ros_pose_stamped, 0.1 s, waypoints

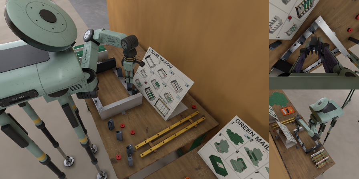R 489 -34 190, 0 -1 -100, -69 -72 1, 21. Base. Camera 167 -706 871, 32 61 -72, 89 -46 0
pose: {position: {x: 0.4889, y: -0.0336, z: 0.1895}, orientation: {x: 0.928, y: -0.373, z: 0.001, w: 0.004}}
gripper: {position: 0.0208}
base: {forward: 0.0000, left: 0.0000, turn_left: 0.000}

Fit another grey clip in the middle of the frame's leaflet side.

pose: {position: {x: 0.5056, y: 0.0531, z: 0.1852}, orientation: {x: 0.985, y: -0.171, z: 0.001, w: 0.000}}
gripper: {position: 0.0009}
base: {forward: 0.0003, left: -0.0005, turn_left: -0.001}
